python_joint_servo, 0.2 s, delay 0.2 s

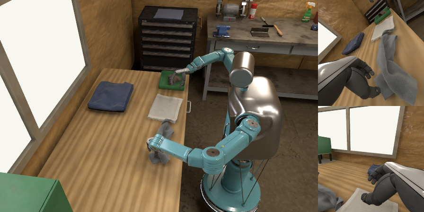R joints 108 82 -89 132 68 -34 75, 504 -205 1032, 20 65 -73, 97 -3 25, 39, tips 15 20 124, 21 74 125, 4 74 125. L joints 114 58 -112 89 120 -47 -39, 577 278 887, 0 -1 -100, -55 84 -1, 36, tips 15 -21 124, 21 -72 126, 4 -72 125. Torso joints 211. Base. Camera 409 1161 1979, 12 -76 -64, -99 -16 1
right.servo_j([1.879, 1.433, -1.545, 2.307, 1.194, -0.596, 1.307])
right.gripper.move(0.039)
right.move_thumb(0.015, 0.020, 0.124)
right.move_index(0.021, 0.074, 0.125)
right.move_middle(0.004, 0.074, 0.125)
left.servo_j([1.989, 1.009, -1.952, 1.546, 2.086, -0.813, -0.681])
left.gripper.move(0.036)
left.move_thumb(0.015, -0.021, 0.124)
left.move_index(0.021, -0.072, 0.126)
left.move_middle(0.004, -0.072, 0.125)
torso.move(0.211)
base.move(0.000, 0.000, 0.000)

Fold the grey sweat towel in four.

left.servo_j([1.940, 1.011, -1.950, 1.545, 2.075, -0.775, -0.701])
left.gripper.move(0.031)
left.move_thumb(0.015, -0.025, 0.124)
left.move_index(0.021, -0.069, 0.126)
left.move_middle(0.004, -0.071, 0.125)
